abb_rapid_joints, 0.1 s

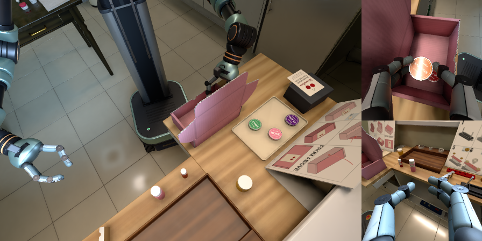R joints 0 39 84 102 -55 12, 552 -317 180, 59 69 -42, 76 -65 2, 26, tips 0 -22 145, 12 21 147, -12 21 147. L joints -12 26 110 53 -70 31, 436 224 106, 36 -50 -79, -88 -46 -10, 41, tips 0 30 146, 12 -24 146, -12 -32 147. Torso joints 726. Base. Camera 830 39 731, -49 5 -87, 29 95 -11
T_ROB_R: MoveAbsJ [0.2,38.9,84.2,101.6,-54.7,11.9], vmax, fine, tool0;
T_ROB_R: g_MoveTo 26.2;
T_ROB_R: Set_thumb [0.0,-22.4,145.4];
T_ROB_R: Set_index [11.5,20.9,146.6];
T_ROB_R: Set_middle [-11.5,20.9,146.6];
T_ROB_L: MoveAbsJ [-12.5,25.7,110.4,53.0,-69.9,30.9], vmax, fine, tool0;
T_ROB_L: g_MoveTo 40.7;
T_ROB_L: Set_thumb [0.0,29.8,145.5];
T_ROB_L: Set_index [11.5,-24.4,145.6];
T_ROB_L: Set_middle [-11.5,-31.5,146.6];
Set_torso [725.8];
Set_base [0.0,0.0,0.0];

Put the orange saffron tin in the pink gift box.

T_ROB_R: MoveAbsJ [0.1,39.0,84.3,101.7,-54.7,11.9], vmax, fine, tool0;
T_ROB_R: g_MoveTo 26.1;
T_ROB_R: Set_thumb [0.0,-22.2,146.0];
T_ROB_R: Set_index [11.5,21.3,147.0];
T_ROB_R: Set_middle [-11.5,21.3,147.0];
T_ROB_L: MoveAbsJ [-8.8,16.6,106.8,47.1,-74.7,24.9], vmax, fine, tool0;
T_ROB_L: g_MoveTo 22.6;
T_ROB_L: Set_thumb [0.0,15.8,141.5];
T_ROB_L: Set_index [11.5,-17.4,143.6];
T_ROB_L: Set_middle [-11.5,-16.5,143.6];
